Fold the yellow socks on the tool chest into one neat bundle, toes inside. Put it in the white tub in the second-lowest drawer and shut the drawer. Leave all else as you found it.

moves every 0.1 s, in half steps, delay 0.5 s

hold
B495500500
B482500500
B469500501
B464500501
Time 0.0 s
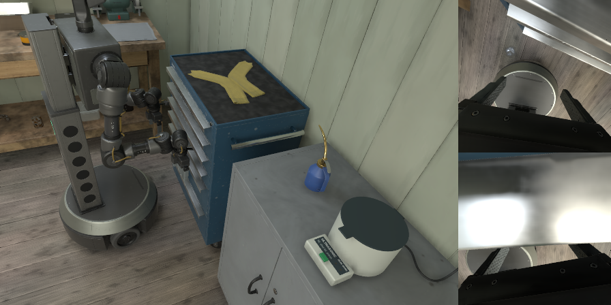C540 R466790549500600500555500416110e393743523 L422775618500600500555500416110e350743638

B472500501
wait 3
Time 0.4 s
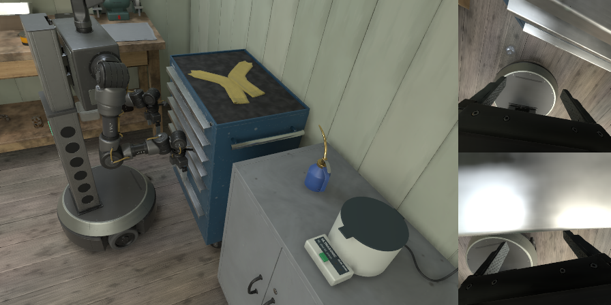C540 R462790546499600500555500416110e391743521 L419776616499600500555500416110e348743636

hold
hold
hold
hold
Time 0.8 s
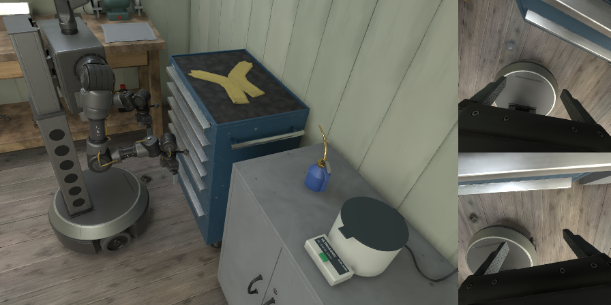C540 R454790541500600500555500417110e382743515 L410775610500600500555500417110e339743630

hold
hold
hold
R500494500 L500494500
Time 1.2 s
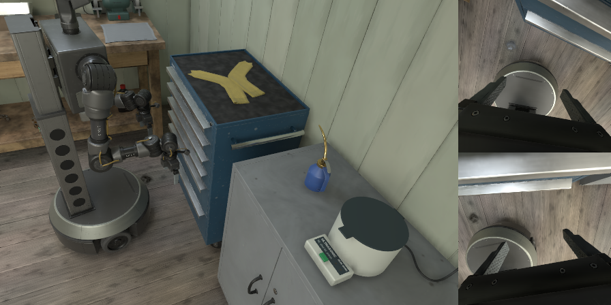C540 R454790541500600500555500417110e382743515 L410775610500600500555500417110e339743630

R500486500e500486500 L500486500e500486500
R500476500e500476500 L500476500e500476500
R500468500e500464502 L500470500e498464500
R500462500e500460500 L500464500e498460500
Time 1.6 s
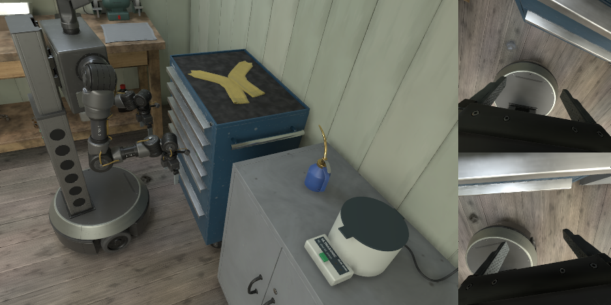C540 R455790541500600500555500417110e382743515 L411775611500600500555500417110e339743630

R500454500e500454500 L500454500e500454500
R500500500e498488502 L500500500e496490500
Re500518500 Le500518500
hold
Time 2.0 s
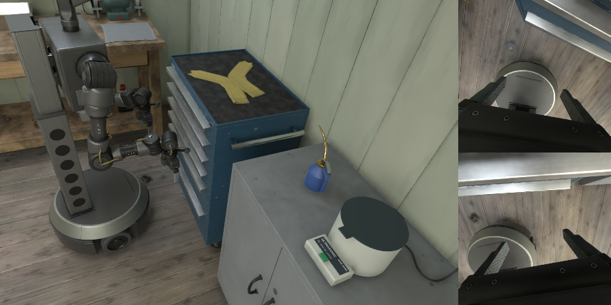C540 R455786541500600500555500417110e382739515 L411771611500600500555500417110e339739630

hold
hold
L498500502
R504498504502500498500 L494498516502500498500
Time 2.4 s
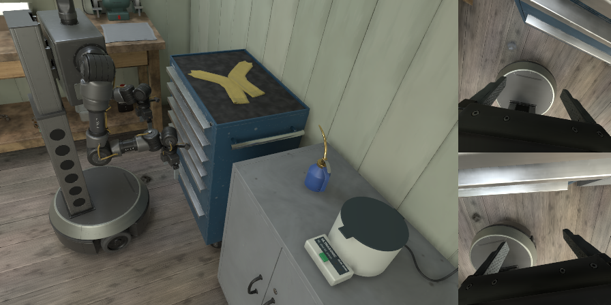C540 R454783541500600500555500417110e382734515 L410769611500600500555500417110e339733630

R507496509505502494493 L490498535505498494493
R513490515507504489500 L481496564507498489500
R518488520508504485487 L475494590510496485487
R522486524510504481500 L469490605512496483500
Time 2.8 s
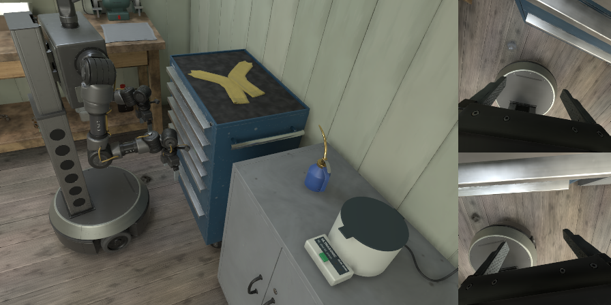C540 R455784541500600500555500417110e382737515 L411769611500600500555500417110e339737630

R523486527512504479495 L469490611514496481495
R521486526512504479500 L469490611514496481500
R520486524512504483500 L469492605512496483500
R516490518507504487500 L476494582509496487500
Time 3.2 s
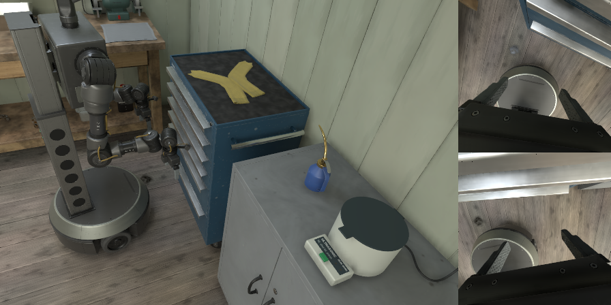C540 R456782543505600503554500416097e381737517 L408769619505600503556500417098e335737635

R513492513505502490500 L484496555507498491500
R505496507503500494500 L495496528
R502498502502500498497 L499498510502500498497
L500500502
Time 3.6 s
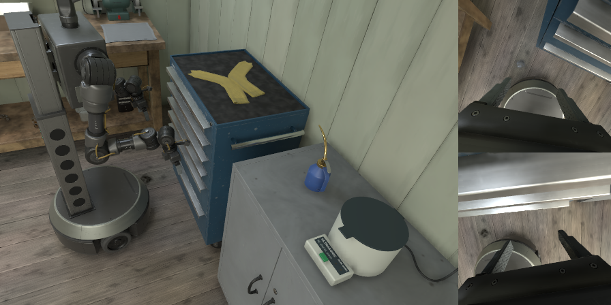C540 R461780548518598511552500414092e377737521 L402767640517598512558500419092e322737648

hold
hold
hold
hold
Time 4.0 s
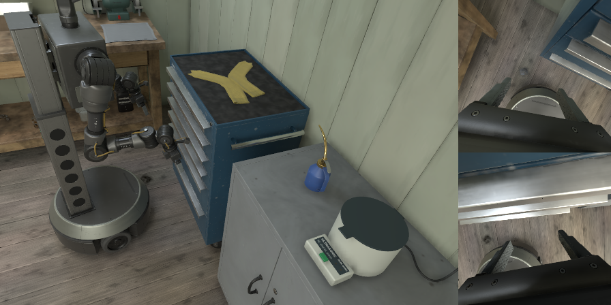C540 R463778550524596514551500414092e375736524 L399766650522596516559500419092e314735653

R500498500 L500498500
R500492500e498492500 L500492500e502492502
R500484500e498482500 L500482500e502482502
R500474500e498472502 L500472500e500472502
R500464500e498464502 L500464500e500464500
R500456500e500458500 L500456500e500458500
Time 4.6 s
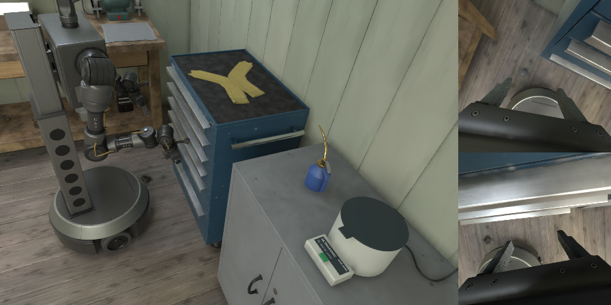C540 R463778550524596514550500414089e375736525 L399766650522596516559500419089e313735653

R500448500e503454494 L500448500e502454500
R500444500e503454492 L500444500e504454500
R500444500e503454494 L500446500e504454500
R498452500e500454500 L500452500e502456498
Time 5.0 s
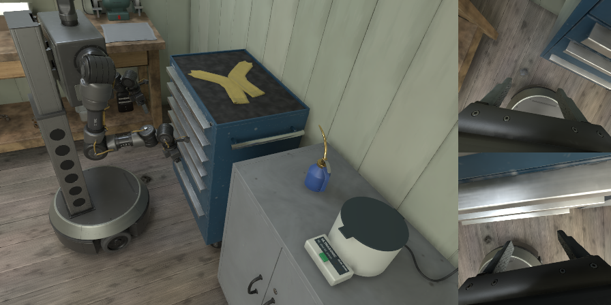C540 R463775550524596514550500414089e375732525 L399762650522596516559500419089e314731654

R500454500e498454500 L500454500e500454500
R500454500e498452500 L500454500e500454500
R500456500e498452502 L500456500e500452500
R500456500e498452502 L500456500e500454500
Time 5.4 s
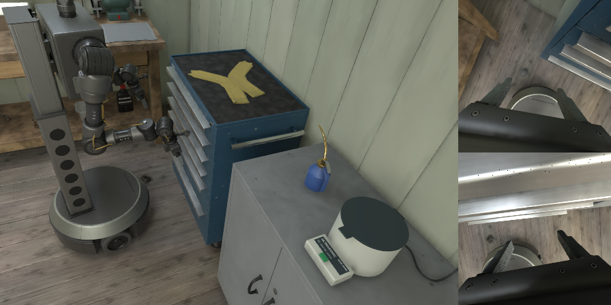C540 R463766550524596514550500414089e376725524 L399753650522596516559500419089e314724654

R500454502e500454500 L500452500e500454500
R500452502e500454498 L500452500e500454500
R500452500e500454498 L500452500e500454500
R500454498e498454500 L500454498e500454500
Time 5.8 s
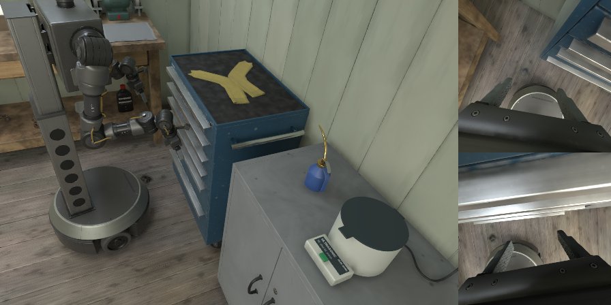C540 R463756550524596514550500414089e376716524 L399744650522596516559500419089e314715654

R500456500e498454502 L500456500e500454500
R500454500e498454500 L500454500e500454500
R500454500e498454500 L500456500e500454500
R500452500e500454498 L500452500e500454500
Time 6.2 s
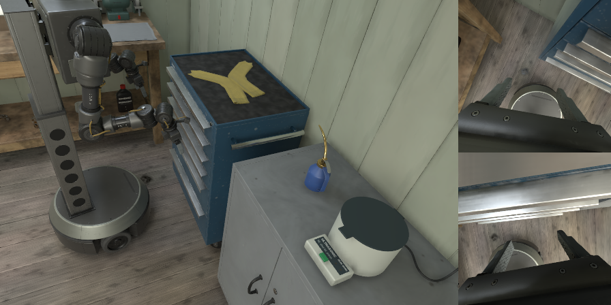C540 R463747551524596514550500414089e376707524 L399735650522596516559500419089e314706654

R500456500e498454500 L500456500e500454500
R500456500e498454500 L500454500e500454500
R500454500e498454502 L500454500e500454500
R500454500e498454500 L500454500e500454500
